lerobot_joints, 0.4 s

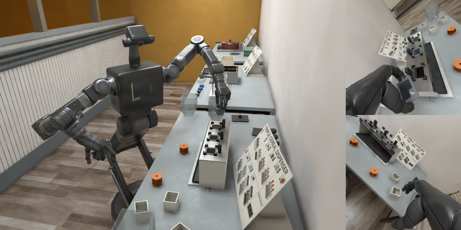R joints 33 68 -6 98 96 -86 -36, 436 -403 253, 1 1 -100, 63 77 1, 80, tips 15 -1 124, 23 95 125, 7 95 125, -10 41 67, -21 39 60. L joints 39 120 -46 134 105 -31 -2, 318 374 250, 2 0 -100, -92 39 -1, 65, tips 15 -4 125, 24 -84 126, 6 -83 125, -10 -42 57, -21 -41 52. Torso joints 260. Base. Camera 1346 -665 831, -76 52 -40, 58 82 -4
{"right_j1.pos": 32.9, "right_j2.pos": 68.4, "right_j3.pos": -6.0, "right_j4.pos": 97.9, "right_j5.pos": 96.1, "right_j6.pos": -85.7, "right_j7.pos": -35.6, "right_grip.pos": 84, "right_thumb_x.pos": 15.0, "right_thumb_y.pos": -0.8, "right_thumb_z.pos": 124.3, "right_index_x.pos": 23.5, "right_index_y.pos": 94.5, "right_index_z.pos": 125.4, "right_middle_x.pos": 6.6, "right_middle_y.pos": 94.6, "right_middle_z.pos": 125.4, "right_ring_x.pos": -10.0, "right_ring_y.pos": 40.6, "right_ring_z.pos": 66.9, "right_little_x.pos": -21.0, "right_little_y.pos": 39.3, "right_little_z.pos": 59.8, "left_j1.pos": 38.7, "left_j2.pos": 120.1, "left_j3.pos": -45.8, "left_j4.pos": 133.9, "left_j5.pos": 104.7, "left_j6.pos": -30.7, "left_j7.pos": -2.3, "left_grip.pos": 67, "left_thumb_x.pos": 15.2, "left_thumb_y.pos": -4.0, "left_thumb_z.pos": 124.6, "left_index_x.pos": 23.8, "left_index_y.pos": -83.8, "left_index_z.pos": 125.6, "left_middle_x.pos": 6.1, "left_middle_y.pos": -83.4, "left_middle_z.pos": 125.1, "left_ring_x.pos": -9.8, "left_ring_y.pos": -42.1, "left_ring_z.pos": 57.2, "left_little_x.pos": -21.3, "left_little_y.pos": -41.1, "left_little_z.pos": 52.4, "t1.pos": 259.7, "forward.pos": 0.0, "left.pos": 0.0, "turn_left.pos": 0.0}

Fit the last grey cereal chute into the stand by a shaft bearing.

{"right_j1.pos": 32.9, "right_j2.pos": 68.4, "right_j3.pos": -6.0, "right_j4.pos": 97.9, "right_j5.pos": 96.1, "right_j6.pos": -85.7, "right_j7.pos": -35.6, "right_grip.pos": 84, "right_thumb_x.pos": 15.1, "right_thumb_y.pos": -0.1, "right_thumb_z.pos": 124.3, "right_index_x.pos": 23.5, "right_index_y.pos": 94.7, "right_index_z.pos": 125.4, "right_middle_x.pos": 6.6, "right_middle_y.pos": 94.3, "right_middle_z.pos": 125.4, "right_ring_x.pos": -10.0, "right_ring_y.pos": 40.7, "right_ring_z.pos": 67.1, "right_little_x.pos": -21.0, "right_little_y.pos": 39.3, "right_little_z.pos": 59.1, "left_j1.pos": 34.6, "left_j2.pos": 102.7, "left_j3.pos": -32.7, "left_j4.pos": 129.4, "left_j5.pos": 105.2, "left_j6.pos": -44.5, "left_j7.pos": -12.6, "left_grip.pos": 52, "left_thumb_x.pos": 15.2, "left_thumb_y.pos": -10.2, "left_thumb_z.pos": 124.8, "left_index_x.pos": 23.5, "left_index_y.pos": -81.2, "left_index_z.pos": 125.5, "left_middle_x.pos": 6.0, "left_middle_y.pos": -79.6, "left_middle_z.pos": 124.5, "left_ring_x.pos": -9.8, "left_ring_y.pos": -42.2, "left_ring_z.pos": 56.8, "left_little_x.pos": -20.9, "left_little_y.pos": -40.7, "left_little_z.pos": 53.2, "t1.pos": 259.6, "forward.pos": 0.0, "left.pos": 0.0, "turn_left.pos": 0.0}
